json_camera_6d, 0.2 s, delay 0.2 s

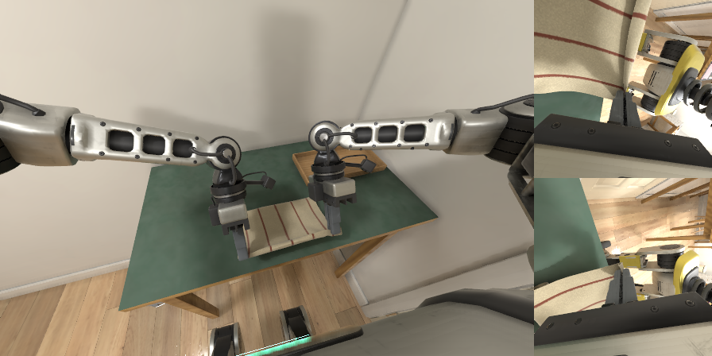R 155 115 413, 16 97 20, 20 16 -97, 2. L -51 156 376, 16 97 20, 21 16 -96, 2. Base. Head -12 48. Camera 473, 0 -67 -74
{"right": {"position": [0.155, 0.115, 0.413], "rotation": [0.965, -0.198, 0.171, 0.204, 0.163, -0.965], "gripper": 0.002}, "left": {"position": [-0.051, 0.156, 0.376], "rotation": [0.964, -0.198, 0.178, 0.211, 0.161, -0.964], "gripper": 0.002}, "base": [0.000, 0.000, 0.000], "head": [-0.209, 0.839]}

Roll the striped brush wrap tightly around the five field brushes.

{"right": {"position": [0.156, 0.147, 0.442], "rotation": [0.965, -0.198, 0.174, 0.206, 0.155, -0.966], "gripper": 0.000}, "left": {"position": [-0.050, 0.189, 0.405], "rotation": [0.964, -0.196, 0.179, 0.211, 0.153, -0.966], "gripper": 0.000}, "base": [0.000, 0.000, 0.000], "head": [-0.208, 0.838]}
